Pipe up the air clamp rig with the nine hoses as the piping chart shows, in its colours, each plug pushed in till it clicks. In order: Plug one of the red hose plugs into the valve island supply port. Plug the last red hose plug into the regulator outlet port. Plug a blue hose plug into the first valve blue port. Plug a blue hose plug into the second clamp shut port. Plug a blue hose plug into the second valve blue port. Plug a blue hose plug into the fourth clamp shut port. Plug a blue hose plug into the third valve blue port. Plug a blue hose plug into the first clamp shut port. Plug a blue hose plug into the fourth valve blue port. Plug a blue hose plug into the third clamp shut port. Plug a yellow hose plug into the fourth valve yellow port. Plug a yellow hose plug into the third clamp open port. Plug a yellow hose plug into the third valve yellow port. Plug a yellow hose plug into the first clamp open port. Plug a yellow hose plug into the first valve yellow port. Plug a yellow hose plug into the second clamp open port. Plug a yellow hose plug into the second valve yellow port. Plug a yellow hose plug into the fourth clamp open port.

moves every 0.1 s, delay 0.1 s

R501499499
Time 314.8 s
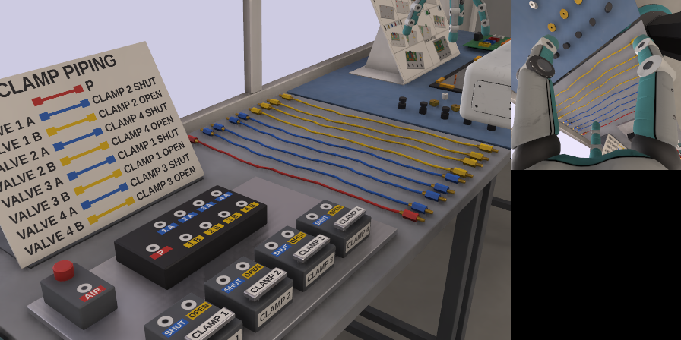C527 R604577581500600500437500422158t500410647i585472647m553573647r447573647l415472647e616451503

Ri502499499l498499499
Ri510497495l490497495
Ri519494489l481494489
Ri518494489l482494489
Ri516495489l484495489
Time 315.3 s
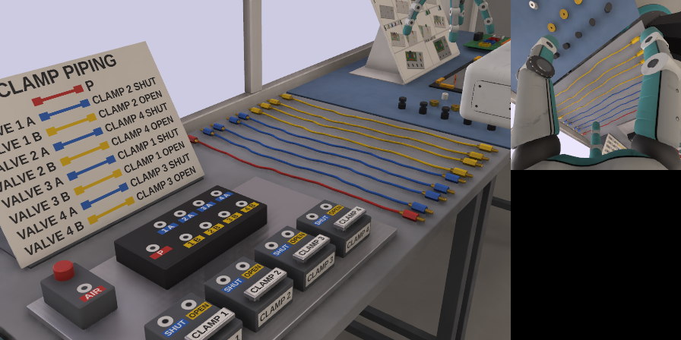C527 R604577581500600500437500422158t500410647i601467638m553573647r447573647l399467638e617451503

Ri512496491l488496491
Ri507498494l493498494
Ri504499496l496499496
hold
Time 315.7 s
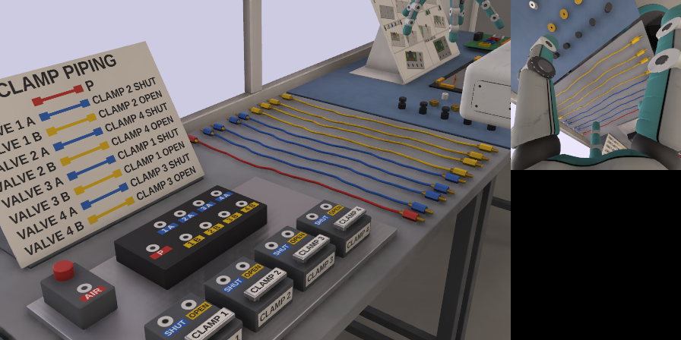C527 R604577581500600500437500422158t500410647i611464630m553573647r447573647l389464630e617451503

R495500494500501500500t500504500m498497500r502497500
R487501485500502500500t500507500m496494500r504494500
R478501474500504500500t500510500m494492500r506492500
R470502465500505500500t500510500m494492500r506492500
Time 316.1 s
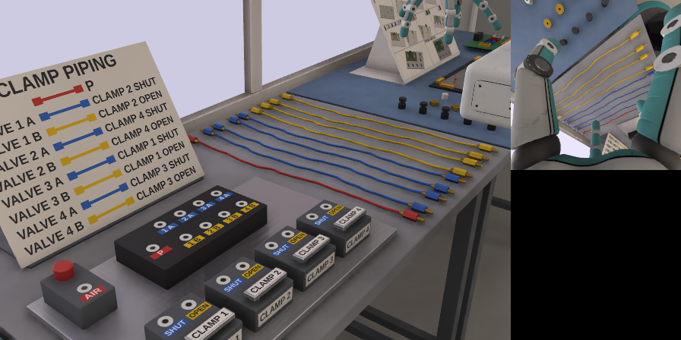C527 R598578575500600500435500424150t500417647i612464629m549567647r451567647l388464629e615449499

R465503460500506500500t500509500m494492500r506492500
R464503459500507500500t500507500m494491500r506491500
R464503459500506501500t500505500m494491500r506491500
R464503459500506501500t500505500m494491500r506491500
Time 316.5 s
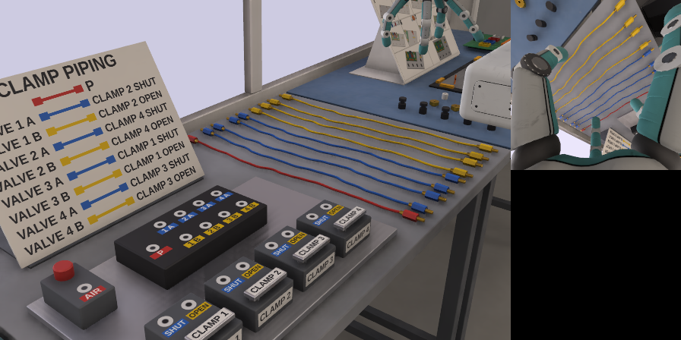C527 R582579557501600501428501431126t500427647i612464629m541557647r459557647l388464629e612446490

R464503459500506501500t500506500m493491500r507491500
R464503459500506501500t500507500m493491500r507491500
R464503459499507501500t500508500m493491500r507491500
R464503460499507501500t500508500m493491500r507491500
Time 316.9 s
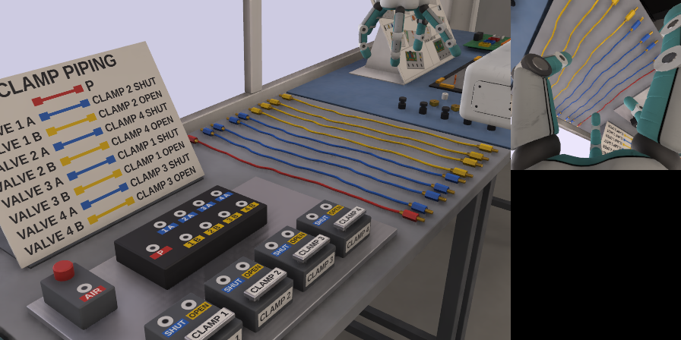C527 R566581539500600501421501439103t500435647i612464629m534546647r466546647l388464629e609445483

R465503461499506501500t500508500m493491500r507491500
R466504462499506501500t500508500m493491498r507491498
R472503468499505501500t500508499m493490493r507490493
R480501477499503501500t500509500m493490490r507490490
